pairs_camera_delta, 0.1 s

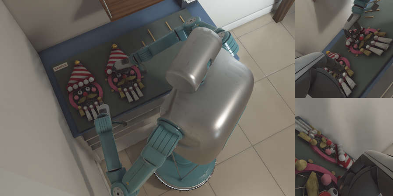R -166 -140 1694, -30 41 86, -95 -2 -33, 0, tips 21 44 80, 17 51 126, 6 43 74. L -194 96 1475, 2 39 92, 29 88 -38, 96, tips 15 12 123, 21 -106 124, 4 -106 125. Base. Camera 1553, -2 -39 -92

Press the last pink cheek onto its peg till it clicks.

R: position x=-11 y=+17 z=-8 rotation rx=+0.0 ry=+0.1 rz=-0.1 thumb thumb_x=+0 thumb_y=+0 thumb_z=+0 index index_x=+0 index_y=-2 index_z=-1 middle middle_x=+0 middle_y=+0 middle_z=+0 | L: position x=+0 y=+0 z=+1 | base forward=+0 left=+0 turn_left=+0.0
